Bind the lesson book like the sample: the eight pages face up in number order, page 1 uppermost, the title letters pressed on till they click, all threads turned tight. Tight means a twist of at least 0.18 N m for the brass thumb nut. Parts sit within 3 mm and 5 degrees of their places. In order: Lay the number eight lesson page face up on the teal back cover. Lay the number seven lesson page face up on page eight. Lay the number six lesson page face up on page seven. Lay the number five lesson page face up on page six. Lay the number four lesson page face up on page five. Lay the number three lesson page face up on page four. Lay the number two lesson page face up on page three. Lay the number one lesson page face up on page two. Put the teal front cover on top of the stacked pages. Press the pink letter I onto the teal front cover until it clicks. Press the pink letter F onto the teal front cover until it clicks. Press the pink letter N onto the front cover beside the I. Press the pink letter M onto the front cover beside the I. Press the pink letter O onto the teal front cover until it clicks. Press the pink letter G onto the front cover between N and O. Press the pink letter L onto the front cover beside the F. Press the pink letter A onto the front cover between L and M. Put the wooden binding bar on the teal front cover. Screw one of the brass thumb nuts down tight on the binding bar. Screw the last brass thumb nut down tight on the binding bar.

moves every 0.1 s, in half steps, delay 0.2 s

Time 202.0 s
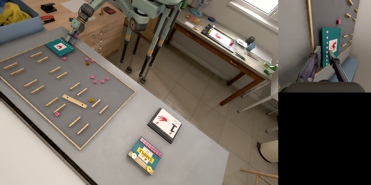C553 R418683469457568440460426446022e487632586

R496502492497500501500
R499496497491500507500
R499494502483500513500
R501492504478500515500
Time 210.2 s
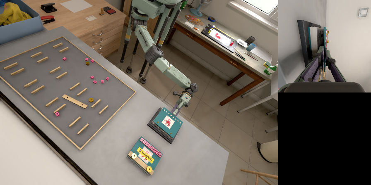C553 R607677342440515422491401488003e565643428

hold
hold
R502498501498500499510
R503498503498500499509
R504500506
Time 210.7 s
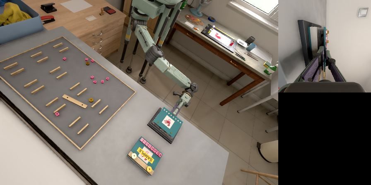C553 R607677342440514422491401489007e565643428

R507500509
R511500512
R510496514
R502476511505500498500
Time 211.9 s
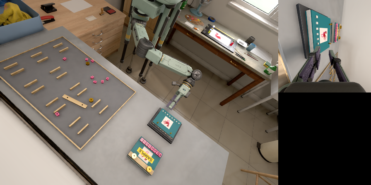C553 R595669351452560436464420452026e542632426

R448496522546500465504e432498506
R446498521546500465500e438492508
R448496522546500467504e443492512
R447494524546500467500e452494509
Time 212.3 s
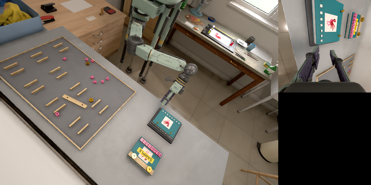C553 R583668356474590465447456428035e527631427

R450496522546500467503e458494511
R453496519542500470500e466492511
R460496516535500474500e476490508
R477496511520500486500e488492504
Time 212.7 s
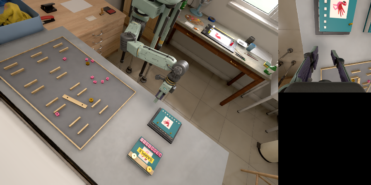C553 R574667360494599491441489420040e518629430

Re497494501
R502500501502500501500
hold
hold
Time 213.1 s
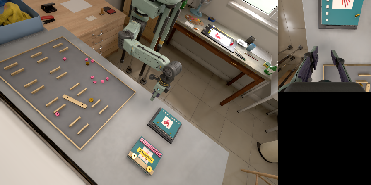C553 R571666362500600500441500419040e516628430

hold
B503503500
B508509500
B515517500
B521524500
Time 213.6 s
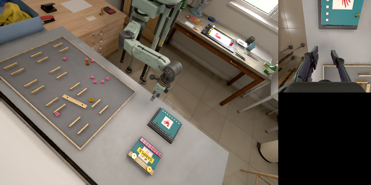C553 R571666361500600500441500419040e517628428

B527529500
B530533500
B534538500
B536540500
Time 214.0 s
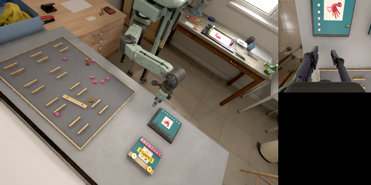C553 R574666348500600500441500419040e520628413

B537541500
B539542499
B538542499
B535539500
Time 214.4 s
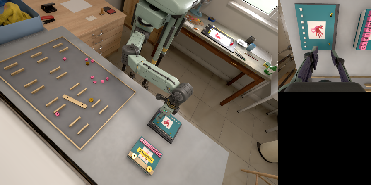C553 R578666325500600500441500419040e525628391

B533537500
B529532500
B524527500
B519521500
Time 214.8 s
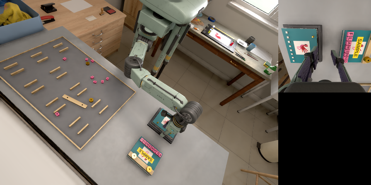C553 R583666303500600500441500419040e529628370

B513514500
B507508500
hold
hold
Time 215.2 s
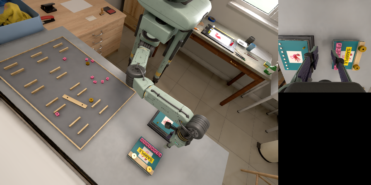C553 R585667293500600501441500419040e531628361

hold
hold
hold
R481500517e471496509
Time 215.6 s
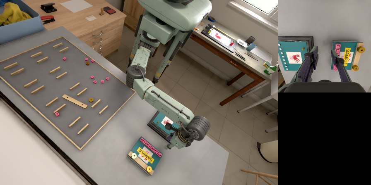C553 R585666293500600500441500419040e531628361

R459498537e438482525
R436500556e410482538
R425502569e399492547
R421502574e398502553
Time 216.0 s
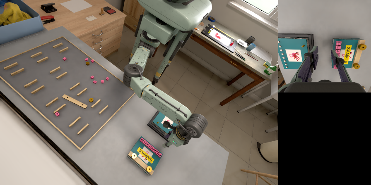C553 R580666298500600500441500419040e520626366

R418502575e403490563
R416502576e408478574
R416502576e416482576
R415502578e420496578
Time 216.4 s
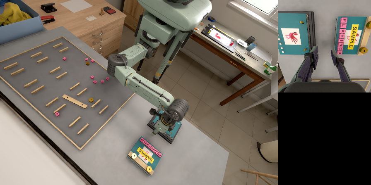C553 R564667313500600499441499419040e500624379

R416502576e425506580
R416502576e430508583
R416502576e435512587
R418502575e441508594
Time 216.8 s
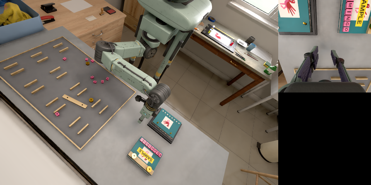C553 R547668329500600499441500420040e484624397

R418502575502502501500e453484604
R416502576e459480611
R416502576e461500609
R416504574e467516605
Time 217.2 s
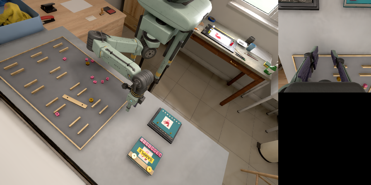C553 R527668347500600500440499420040e473623418

R416504574e477502613
R416502576e490484619
R418500575e493498614
R418502575e497514609
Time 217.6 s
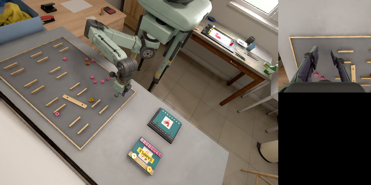C553 R510669363500600500440500420040e469623442

R419504573e507506606
R416504574e519490609
R421502574e521498597
R418502575e522510593
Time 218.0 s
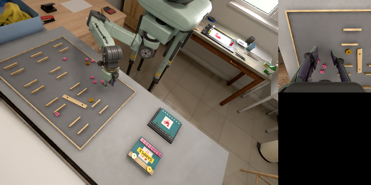C553 R495669377500600500440500420040e471624465

R419504573e533492588
R425514569e534492578
R437522558502502501500e524508557
R463536533e510524533
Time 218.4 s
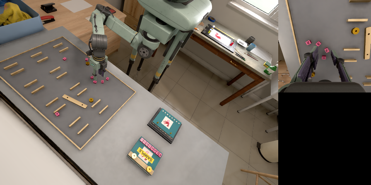C553 R478670393500600500440500420040e477624484

R483542513500500500500e501526515
R497530501e499514504
hold
hold
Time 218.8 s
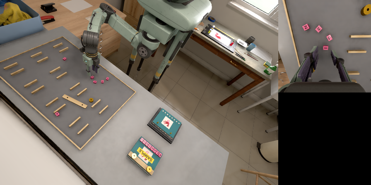C553 R472677399500600500440500420040e478629489

hold
R499516496500504500493
R501532492500508500490
R500538494500508500500
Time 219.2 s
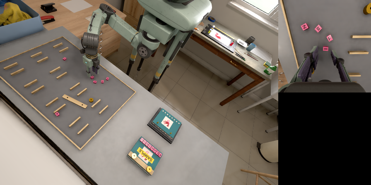C553 R472678399500600500439500420040e478629488

R499532497
R500518500
hold
hold
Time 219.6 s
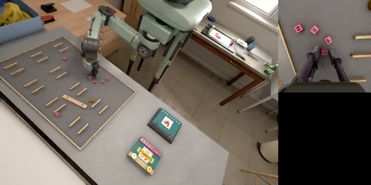C553 R472686398500600500436500423030e477632488

R500500500500500500470
hold
hold
hold
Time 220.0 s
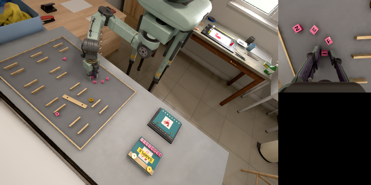C553 R472686398500600500436500423026e477632488

hold
hold
hold
hold
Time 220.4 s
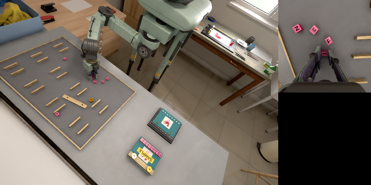C553 R472686398500600500436500423019e477632488

R500472500
R505442498e504468495
R520422490e505452487
R541420481e502448477
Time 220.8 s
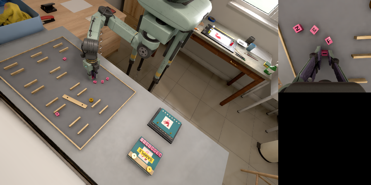C553 R472682398500600500436500423018e477629488

R571446468e496456464
R593476459e488470451
R605498454e487472442
R606502453501498498500e485470433
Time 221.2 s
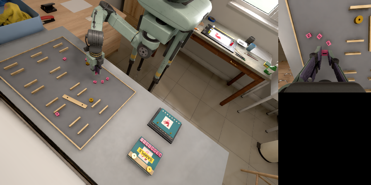C553 R485669392499600500436500423018e477620481

R608502451e487468423
R607500451e488474415
R604502452e482500402
R608502451e486500391
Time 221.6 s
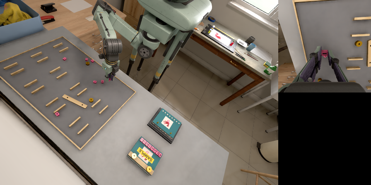C553 R504669383499600501437500422018e474613465

R608502451e491506382
R604500452e503502378
R607500451498498499500e512500375
R604500452e520508371
